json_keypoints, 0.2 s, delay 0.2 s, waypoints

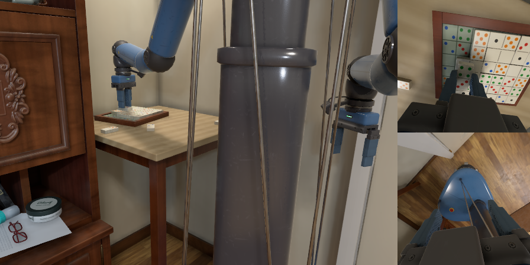R 154 -210 814, 0 0 -100, -76 -65 0, 94. L 383 636 849, 0 -1 -100, 98 -20 0, 28. Base. Camera -712 -74 1078, 91 31 -26, 33 -94 2
{"right": {"points": [154.1, -210.0, 933.8, 197.4, -172.9, 813.8, 110.5, -246.7, 813.8]}, "left": {"points": [383.0, 636.5, 969.3, 406.5, 630.8, 849.3, 359.2, 640.2, 849.3]}, "base": [0.0, 0.0, 0.000]}

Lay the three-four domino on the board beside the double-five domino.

{"right": {"points": [154.1, -210.0, 933.8, 197.4, -173.0, 813.7, 110.5, -246.8, 813.8]}, "left": {"points": [383.3, 696.1, 962.6, 404.1, 693.5, 842.5, 362.1, 699.3, 842.6]}, "base": [0.0, 0.0, -0.001]}
